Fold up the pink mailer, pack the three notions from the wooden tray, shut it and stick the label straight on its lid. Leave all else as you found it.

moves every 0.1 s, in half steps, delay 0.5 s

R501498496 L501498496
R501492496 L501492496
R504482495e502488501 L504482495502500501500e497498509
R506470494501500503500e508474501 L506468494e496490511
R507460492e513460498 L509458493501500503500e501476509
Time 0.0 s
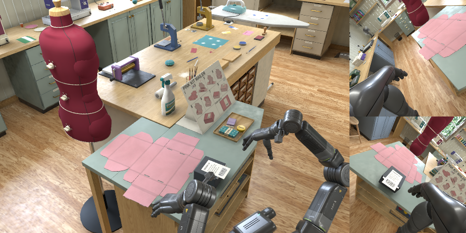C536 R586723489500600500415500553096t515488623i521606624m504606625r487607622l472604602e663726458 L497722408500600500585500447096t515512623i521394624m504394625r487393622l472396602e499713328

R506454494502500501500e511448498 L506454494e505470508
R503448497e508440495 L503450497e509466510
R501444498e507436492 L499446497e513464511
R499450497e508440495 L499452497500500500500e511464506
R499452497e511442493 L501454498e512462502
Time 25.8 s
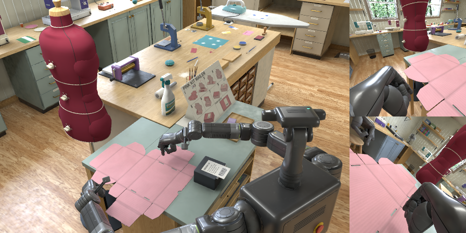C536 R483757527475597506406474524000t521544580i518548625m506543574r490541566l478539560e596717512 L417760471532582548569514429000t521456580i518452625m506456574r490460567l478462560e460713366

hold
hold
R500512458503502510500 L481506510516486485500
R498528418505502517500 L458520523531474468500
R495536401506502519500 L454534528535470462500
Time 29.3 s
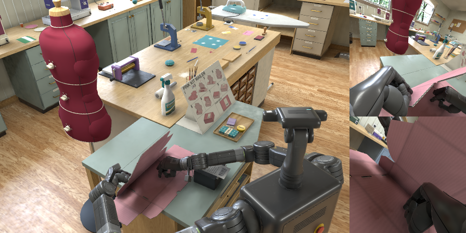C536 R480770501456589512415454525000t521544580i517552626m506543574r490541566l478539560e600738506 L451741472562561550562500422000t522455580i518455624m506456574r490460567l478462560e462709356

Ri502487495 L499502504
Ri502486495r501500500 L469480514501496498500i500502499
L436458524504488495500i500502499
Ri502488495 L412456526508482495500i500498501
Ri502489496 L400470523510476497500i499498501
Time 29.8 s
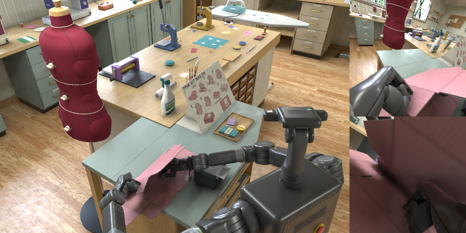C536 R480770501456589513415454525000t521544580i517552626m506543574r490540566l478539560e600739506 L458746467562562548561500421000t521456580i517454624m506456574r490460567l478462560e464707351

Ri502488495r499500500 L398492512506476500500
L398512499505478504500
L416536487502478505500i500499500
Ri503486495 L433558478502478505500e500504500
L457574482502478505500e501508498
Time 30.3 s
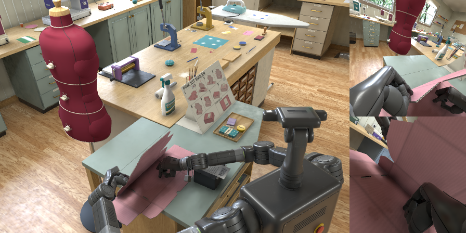C536 R480770501456589513415454525000t521544580i517549625m506543574r491541566l478539560e600738506 L440739473558558558570502429000t521456580i518454624m506456574r490460567l478462560e462710357

L473578492501480504500
L488568498501484504500
L496546501501490503500i500498501
Ri496489495 L500520500499494502500
Ri495490495
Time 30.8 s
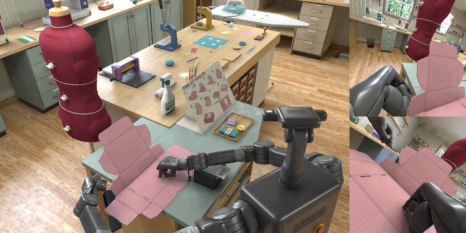C536 R480770502456589513415454525000t521544580i523547625m506543574r490540566l478539560e600738506 L418750470543558570583506444000t521456580i518455624m506456574r490460567l478462560e462714360

Ri498489495 Li499498501
Ri500491496
hold
Li500499500
Ri500493497 L502498505
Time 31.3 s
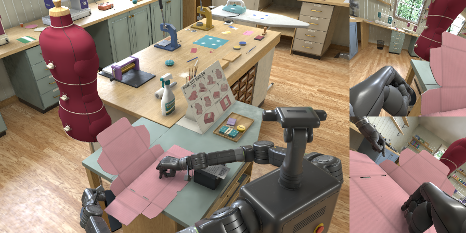C536 R479770501456589512414454525000t521543580i519545624m506543574r490540566l478539560e599738506 L416761470536558573587508451000t521456580i518453624m506456574r490460567l478462560e462717360

Ri500494497 L502500507
Li500498501
Ri501493497 Li500498501
Ri500494497
hold
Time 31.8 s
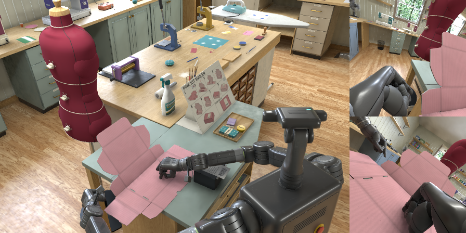C536 R479770500456589511414454524000t521543581i518544623m506543574r490540566l478539560e599738506 L416761470535558573587508451000t521456580i518454624m506456574r490460567l478462560e462717360

R506530513499500491500 L506506519496512499500
R504528512499496485500i501492496 L513522545486534497500
R502528513499494480500i501492497 L517534566480548497500
R502528513499492478500i500493497 L518538573477552498500
R506530513499492478500i501493497 L525518543480536501500
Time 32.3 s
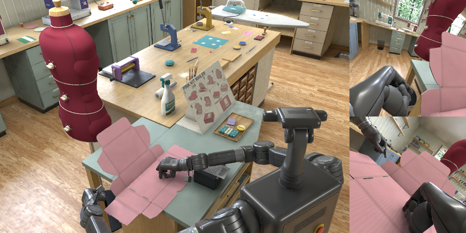C536 R480770500456589511414454524000t521544580i517546624m506543574r490540566l478539560e599738506 L416761470536558573587508451000t521456580i518453624m506456574r490460567l478462560e462717360

R507530511499494480500i499496498 L534482493487510506500
R509530512499494480500i499498499e479466499 L541460462493488512500
R509530510499492478500i498498499e478468496 L555458465498478518500
R507530511499492478500i498498499 L566462483498476516500
R507530511499492480500i498498499 L566470505500480513500
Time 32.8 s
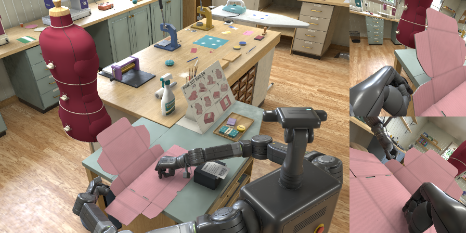C536 R479770500466594507408465518000t521544580i518544623m506543574r490540566l478539560e596729508 L422769483559567545563497422000t521456580i518453624m506456574r490460567l478462560e460726384

R507530511499492480500 L561474524498484510500i499501500
R507530511499492480500i498498499 L550482539495486507500
R507530511499494480500i498499499 L538490548494484506500
L531500549497484508500
L524506545503484510500
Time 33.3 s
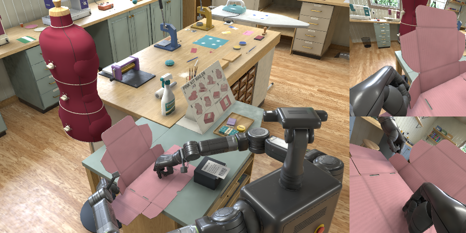C536 R479769500478598503403478511000t521544580i518545624m506543574r490540566l478539560e590721507 L436759476541576551575504434000t521456580i518452625m506456574r490460567l478462560e460713363

R512532509502500494500i498498499 L514508531504490508500e497508520
Ri498499500 L502502511e499498504
L486492480503504499500i499498501
Ri498499499 L472492454503512499500
Ri497501500 L456498446502520507500i499497501
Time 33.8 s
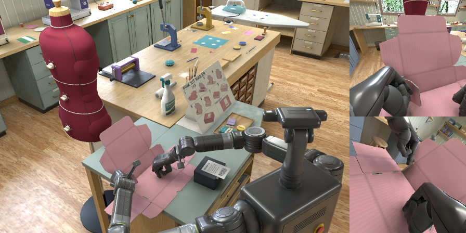C536 R478769501487599500401487507000t521544580i518545623m506543574r490540566l478539560e587718505 L446758487527579555583509446000t521456580i517454624m506456574r490460567l478462560e459716369

Ri497502500 L446506449503522516500i500499500
L448502443502516529500
Ri496502500 L460496441501510539500i500501500
Ri496503501 L480496461501506528500
Ri496504501 L496500488
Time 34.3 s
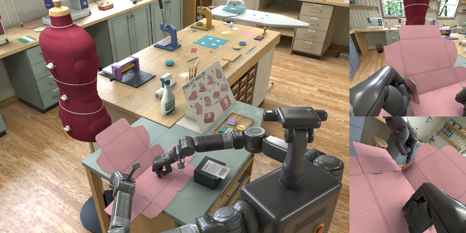C536 R478769501487599500401487507000t521544580i518546624m506543574r490540566l478539560e587718505 L441757481529579555579513440000t521456580i517452625m506456574r490460567l478462560e460712363

Ri496503501
Ri496502500
R509532510 L501500504
hold
R511532510i496503500 L502500505
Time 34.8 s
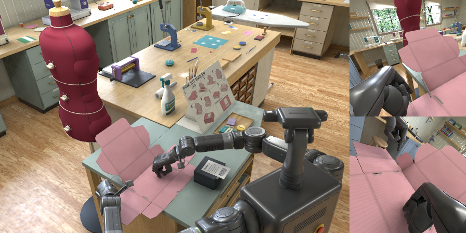C536 R479769500487599500401487507000t521544580i517546624m506543574r490540566l478539560e587718505 L431757469515583554568531434000t521456580i517452625m506456574r490460567l478462560e463708354

R512532513i496504501 L503500510 B500500502
R515532516502502494500i495505501 L503500514 B500500504
R518532519 L505500517500502500500 B500500506
R522532523502504494500i496503501 L507500522500504500500 B500499508
R523532525500506494500 L509500527500504500500 B500499510
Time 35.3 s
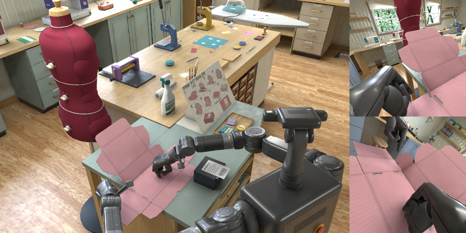C536 R479769500487599500401487507000t521544580i517547624m506543574r490540566l478539560e587718505 L431757469516583554568530434000t521456580i517452625m506456574r490460567l478462560e463708354

R526532528500506494500i498497499e512502509 L510500531499506502500 B500499512
R527532531502506494500i498498499 L511500534499506502500 B501499514
R530532534502508494500i499497498 L512500536498506499500 B501499516
R533532538500508494500i499497498 L515500540498506499500 B500499517
R537532539500508494500 L517500542500508500500 B500499518
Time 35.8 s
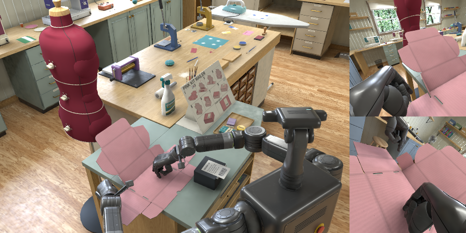C536 R479769500487599500401487506000t521544580i517547624m506543574r490540566l478539560e587718507 L432757469516583554569530434000t521456580i517452625m506456574r490460567l478462560e463710354

R539530540502508494500i499496498 L518500545500508500500 B500499519
R540530542502510494500i498499500 L518498549500508500500 B501499520
R542530543502510494500i500493497 L520498550500508500500 B501498521
R543532545502510494500i499496498 L520500552500508500500e490508539 B500498523
R543532545502510494500i500494497 L521500552500510500500e490506539 B500499523
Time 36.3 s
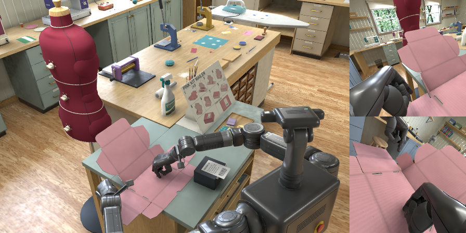C536 R478769501487599500401487506000t521544580i517546623m506543574r490540566l478539560e586717511 L431757469516583553568530433000t521456580i517452625m506456574r490460567l478462560e464713354

R545530542500510494500i500495498 L520498552500510500500e490506539 B501499523
R542530543501512492500i500495498 L520500552500510500500 B501498524
R544530543501512492500i501494497 L521500554500508500500 B500498524
R545530542502510494500i502493497e532502518 L521498552500508500500 B500499523
R545530542502510494500i502492497 L522496551499510502500 B501499523
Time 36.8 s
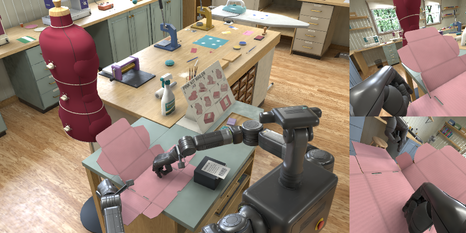C536 R479770501486599500401486506000t521544580i518544622m506543574r490540566l478539560e586717517 L432757470516583554568530433000t521456580i517452625m506456574r490460567l478462560e466716355

R542528536500510494500i501492497 L521498548499510502500 B501498523
R539528533499508496500 L519500547500508500500 B500498522
R540526538501508496500i502495497 L520498545500508500500 B500499521
R538526535501508496500i502496497 L519498543500508500500 B501499520
R535528534501508496500i501496498 L515500541500506500500 B501499519
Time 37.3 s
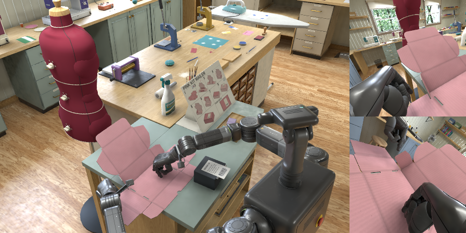C536 R479770502488599501401488507000t521544580i520539621m506543574r490540566l478539560e584716522 L432757470516583553568530433000t521456580i517452625m506456574r490460567l478462560e469718356

R532526531501508496500i500500499 L515498540500506500500 B500499517
R533524527501508496500i500502501 L515496535502506501500 B500499516
R532524524501506496500 L514496531502506501500 B500499514
R527524520501504496500i499503502e517502511 L512500526500506500500 B500499512
R524524517501504496500i499504503 L511498523e495496519 B500499511
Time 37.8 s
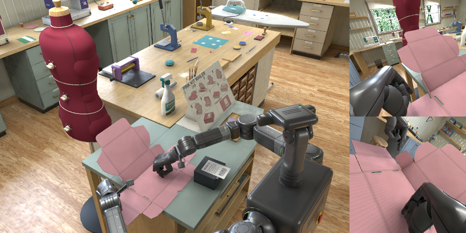C536 R479770502488599500401488507000t521543581i520534618m506543574r490540566l478539560e583717527 L431758470516583553568530433000t521456580i517452625m506456574r490460567l478462560e472721357

R522524514501504496500i498505503 L508498518500502500500 B500500509
R519524513i498505503 L507496515499502502500 B500500507
R513524511501502498500i496509504 L505502510 B501500505
Ri496509503 L500500506500502500500
Ri495510503
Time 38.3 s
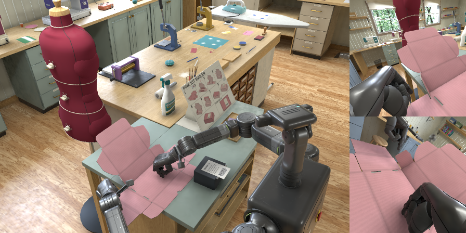C536 R479770502488599500401488507000t521543581i520533618m506543574r490540566l478539560e582716529 L432758470516583554568530433000t521456580i517452625m506456574r490460567l478462560e474722357

R502526505i495511504
Ri494512504
Rt500501500i493514505
Ri493515505 L499502504
Ri492516505
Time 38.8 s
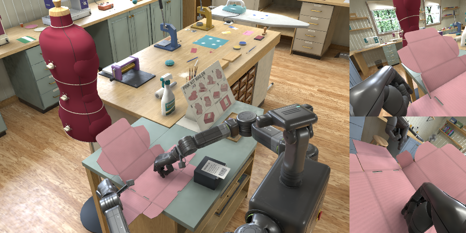C536 R480770502488599500401489506000t521542581i519536620m506543574r490540566l478539560e582716530 L432757470516583554568530433000t521456580i517452625m506456574r490460567l478462560e474721358

hold
Ri492518506
Ri491519506
Ri491520506
R499502502500500500500 L499502502
R499504502i490521506e501496496 L499504502e503496503
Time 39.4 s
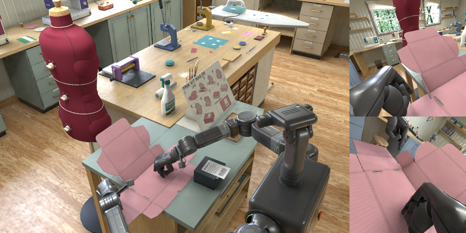C536 R480770502488599500401488506000t521542581i519537620m506543574r490540566l478539560e582716530 L432757470516583554568530433000t521456580i517452625m506456574r490460567l478462560e474721358

Rt500501500i491515503e499492491 Le507490505
Rt500501499i491513502e500488489 Le508484507
Ri491512501e500488487 Le510484508
Ri492510501e499486485 Le511482510
Rt500501500i492507500e499484485 L500500500e511482510
R502508501i493507500e498486487 L500500500e509486510
Ri493506500e497490490 L502498501e508488507
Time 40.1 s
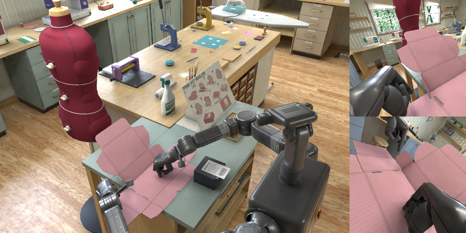C536 R479769502488599500401488506000t521543581i517549625m506543574r490540566l478539560e582713529 L431758470516583554568530433000t521456580i517452625m506456574r490460567l478462560e475719358

R502506501i493505500 Le504492506
Ri494505500
Ri494504500
hold
Ri494503500
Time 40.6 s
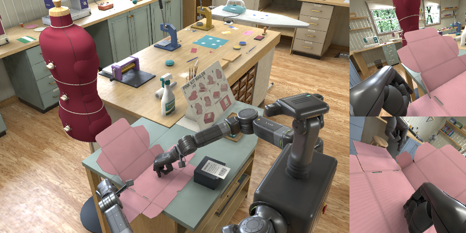C536 R480769502488599500401488506000t521544580i516552626m506543574r490540566l478539560e583708526 L431757470516583554568530433000t521456580i517452625m506456574r490460567l478462560e478715361

Ri495503500
R504504501i495502500 L508498496501500503500
R497496508i496501499 L538498478502504511500
R491486512501498498500i496500499 L573498458503508522500
R488486510499484502500i497499499 L580498455504510523500
R490492505497466508500i500499500e496484501 L573498463506510519500e529532436
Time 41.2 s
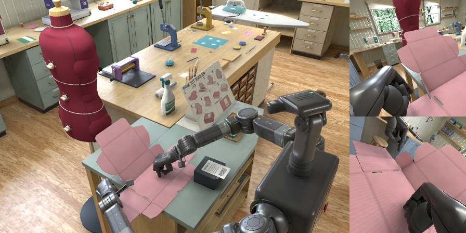C536 R479769502488599500401488506000t521544580i516552626m506543574r490540566l478539560e583708526 L431757470516583554568530433000t521456580i517452625m506456574r490460567l478462560e478715361

R489498507496458511500e496492499 L565500468505508517500
R486496510497458514500i500501500 L564502470502508518500
R485500507499458515500i500499500 L567502469504508518500
R485498505501458515500e491560478 L567502469504508518500
R483498505502454518500e483570464 L579504465504510523500
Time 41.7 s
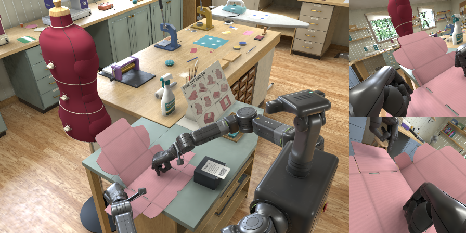C536 R477768503488599498401488498000t521544580i517548625m506543574r490540566l478539560e581705526 L444757462506583555559542431000t521456580i517452625m506456574r490460567l478462560e482717344

R483502507507448522500 L591508459506510525500
R488510504508460520500 L595520462507512528500
R496518501507484511500 L589538471506512530500
R502524501 L569546487504510525500
R503526503504502501500 L540546500503508516500
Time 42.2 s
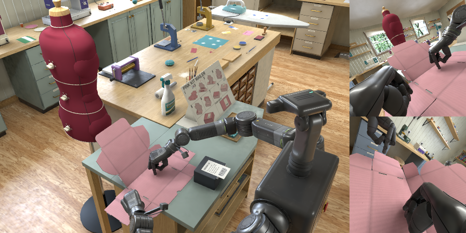C536 R472768505478597490412476460000t521544580i517548625m506543574r490540566l478539560e579716521 L461758453496581558545553429000t521456580i517452625m506456574r490460567l478462560e492726330

R505528504 L516550508507504511500
R505530504 L504562508512502507500
L495564513515498505500
L484550526513494505500
L473526535512490502500
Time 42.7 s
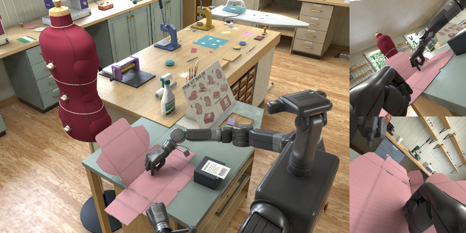C536 R469770505469594488426468441000t521544580i517547624m506543574r490540566l478539560e575722516 L482766446482575563524566429000t521456580i517452625m506456574r490460567l478462560e510740322

L462496540508490503500
L470470530498494499500
L488440517492500497500
R503528497 L506424530485504495500m500500502
L517424564478504490500i499494502
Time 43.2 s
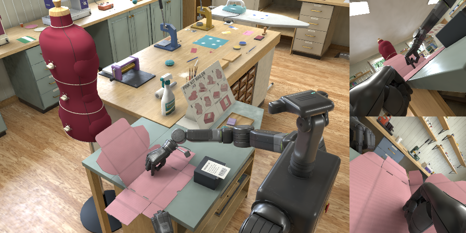C536 R469770505467594489426467441000t521544580i517548624m506543574r490540566l478539560e576722516 L482780450477566571520575437000t521456580i517452625m506457574r490460567l478462560e523755330

Ri501496499 L520432592472506488500
L520450605466508488500i498490504
L507468598463512491500i498488504
Ri500497499 L497478586465516492500
L484488569469520493500i499491503
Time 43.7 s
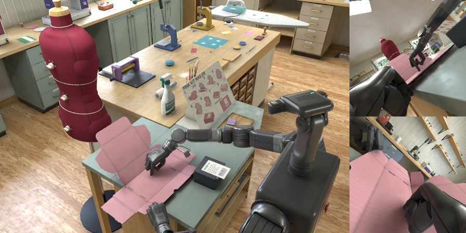C536 R469770506467594490426467442000t521544580i517550625m506543574r490540566l478539560e576722516 L479768457476570567523571434000t521456580i519460621m506457574r490460567l478462560e509749335

L476496555474526495500i499492503
L471506539484530496500i498491503
L467514526492532497500i498488503
L466516518500532500500e489474526
L472516513506530500500i498488503e505510521
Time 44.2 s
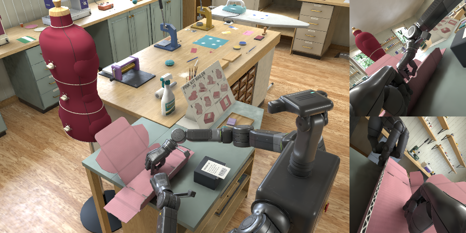C536 R469770506467594489426467442000t521544580i517548625m506543574r490540566l478539560e576722516 L482759481489589545520546414000t521456580i518455623m506457575r490460567l478462560e486732362

Ri501497499 L483516507507522498500i498489503e510520514
Li498489503
L494508498499494502500i498488503
L505500491496478501500e497496480
L514492486496470501500i497488504e501504473
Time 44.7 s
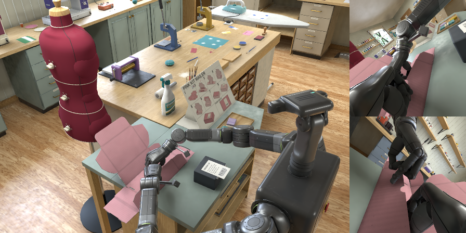C536 R469770506467594489426467442000t521544580i517548625m506543574r490540566l478539560e576722516 L476762489502592538494538408000t521456580i518454624m506457575r490460567l478462560e481722373

Ri501496499 L526488482502466501500i498489503e513530469
L536486477511466500500e535570462
L538492471516466502500i499495501e555594460
R508528495i500498499 L537500469519468505500i499498501e567594462
L535506462523470502500e575586457
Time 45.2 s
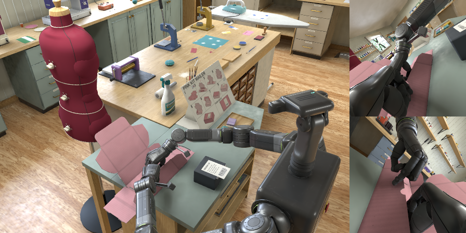C536 R469770506467594489426467442000t521544580i517548625m506543574r490540566l478539560e576722516 L476761489501592540497540408000t521456580i517450625m506457575r490460567l478462560e481723370

Ri500497499 L528510436521474489500i500501500e570564430
L514514409521478476500i500504499e562540403
L484514403520482469500i501506499e546508395
Ri500499500 L464512411517484470500i501506499e530486406
L472506447511492483500i501506498e514484443
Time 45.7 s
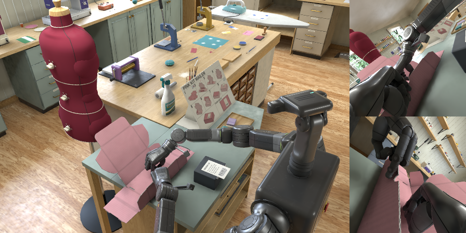C536 R469770506467594489426467442000t521544580i517547624m506543574r490540566l478539560e576722516 L485759482486586550523551417000t521456580i515442627m506457575r490460567l478462560e495744359

Ri500498499 L493502485i501505498e504496482
Le501500498
Li501503499
Ri501496499
Li500502500
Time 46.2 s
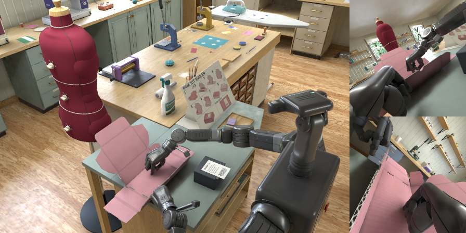C536 R469770506467594489426467442000t521544580i517548625m506543574r490540566l478539560e576722516 L483762461494578562549557434000t521456580i517448626m506457575r490460567l478462560e506747337

L499500497
L499502497i499499500
hold
hold
hold
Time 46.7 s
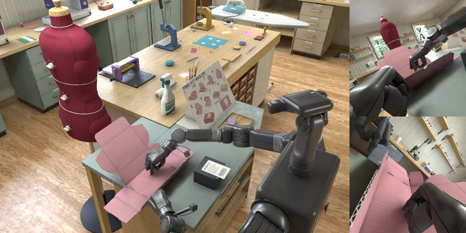C536 R469770506467594489426467442000t521544580i517548625m506543574r490540566l478539560e576722516 L483762460495578563549557434000t521456580i518454624m506457575r490460567l478462560e506747336

R506528494503500497500 L474504482503496492500i500498501
L450510463507494486500
L440512455508494484500
L440510461509494486500
L439496486509500503500
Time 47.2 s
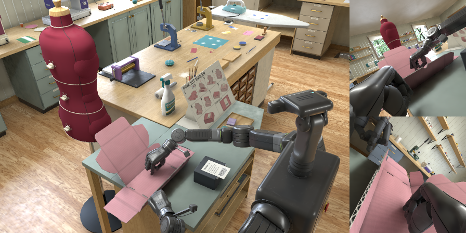C536 R469770506467594489426467442000t521544580i517548625m506543574r490540566l478539560e576722516 L483763460495578563549557434000t521456580i518455624m506457575r490460567l478462560e506747336

L438482512508508520500
R508528496 L451480531504516518500
Ri500498499 L464484536501520509500i499499500
L467486537498522506500
L477486541496524505500
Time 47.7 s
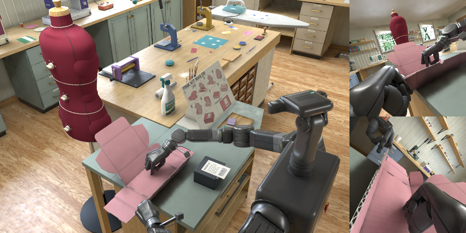C536 R469770506466594490425467442000t521544580i517547624m506543574r490540566l478539560e576722516 L468764452499573568556557440000t521456580i518453624m506457575r490460567l478462560e503739329

Ri501496498 L484488543495524502500i499497501
L493490549493526502500e452426568
Ri500497499 L507490551489530500500e462434576
R510530497502500494500 L523490553485534499500i499496501e469434580
L530492547485534501500i499496501
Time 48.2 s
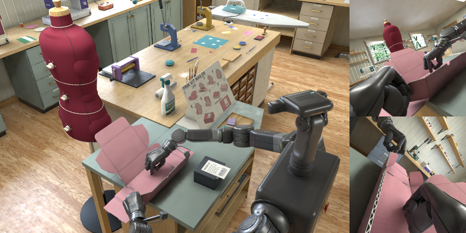C536 R469770506466594490426467442000t521544580i517548624m506543574r490540566l478539560e576722516 L458760461504572569537563432000t521456580i518456623m506457575r490460567l478462560e485720340

Ri501496499 L531498537485532501500
L527500527489524500500i499495502
Ri501496499 L517502512494512500500
Ri500497499 L494498487505492504500i499495502
L471494464517474511500
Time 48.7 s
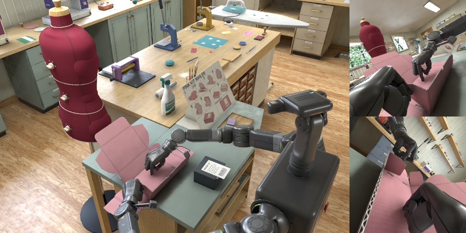C536 R469770506467594490425467442000t521544580i517548624m506543574r490540566l478539560e576722516 L462758473523578558516556418000t521456580i518454624m506457575r490460567l478462560e475702360

Ri500498499 L466498441524466515500
L474504431523466519500i500498500
Ri500499500 L484504422520474520500i500503499e547572398
L495502415520486516500e548546409
L498504412519494513500i500502500e546530419
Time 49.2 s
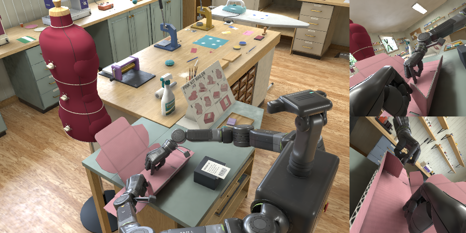C536 R469770506467594490425467442000t521544580i517548624m506543574r490540566l478539560e576722516 L462758473521579558512557418000t521456580i517449625m506457575r490460567l478462560e475702360

L497508414519496513500i500502500e541518434
L490516416519496511500e537514445
L484524420519496511500
L481540429517498511500
L478556443517498512500
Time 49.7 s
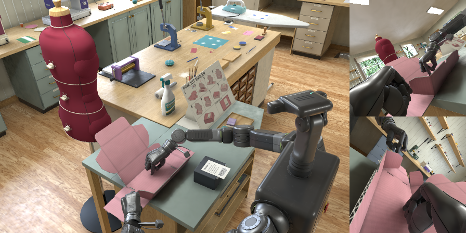C536 R469770506467594490425467442000t521544580i517548625m506543574r490540566l478539560e576722516 L457758452497567574516573434000t521456580i517451625m506457575r490460567l478462560e486718333

L482570468520498509500
L490580488525498507500
L493568514524500504500
L488546538520500503500
L482522557514500503500
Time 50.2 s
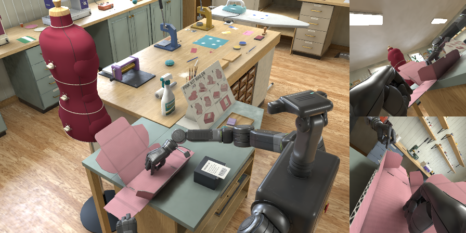C536 R469770506467594490425467442000t521544580i517548625m506543574r490540566l478539560e576722516 L453766432487553584509585448000t521456580i517452624m506457575r490460567l478462560e494723324

L478504567
L480490550
Ri500499500 L484482520
L494464506496500499500m500499501e485472482
L496442505492500497500e481454459
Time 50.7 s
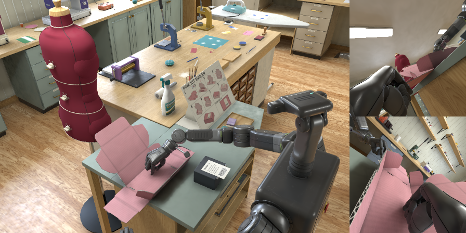C536 R469770506467594490425467442000t521544580i517548625m506543574r490540566l478539560e576722516 L449781437485534593505594466000t521456580i517452624m506457575r490460567l478462560e496740342

L500426511488500498500m500499501e482446449
L507420517484500496500i499497501
L515416524480500497500
L524420534474500495500
Ri501497499 L529430544472500494500i500497501
